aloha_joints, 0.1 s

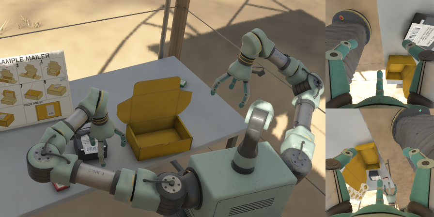R joints 106 43 -67 102 -121 140 53, 442 -191 337, 3 19 -98, -78 61 9, 115, tips 0 -65 147, 57 33 147, -57 33 147. L joints 100 66 -88 117 -110 109 52, 411 296 179, 0 -19 -98, 82 56 -11, 112, tips 0 64 147, 55 -32 147, -55 -32 147. Torso joints 309. Base. Camera -679 631 1291, 71 -35 -62, -35 -93 12
[1.753, 1.149, -1.529, 2.042, -1.911, 1.909, 0.908, 0.79, 0.000, 0.064, 0.147, 0.055, -0.032, 0.147, -0.055, -0.032, 0.147, 1.847, 0.742, -1.161, 1.782, -2.109, 2.447, 0.925, 0.81, 0.000, -0.065, 0.147, 0.057, 0.033, 0.147, -0.057, 0.033, 0.147, 0.309, 0.000, 0.000, 0.000]

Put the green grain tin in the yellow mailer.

[1.753, 1.147, -1.529, 2.041, -1.912, 1.908, 0.910, 0.79, 0.000, 0.064, 0.147, 0.056, -0.032, 0.147, -0.056, -0.032, 0.147, 1.846, 0.743, -1.162, 1.781, -2.109, 2.446, 0.923, 0.81, 0.000, -0.066, 0.147, 0.058, 0.033, 0.147, -0.057, 0.032, 0.147, 0.309, 0.001, -0.002, 0.009]
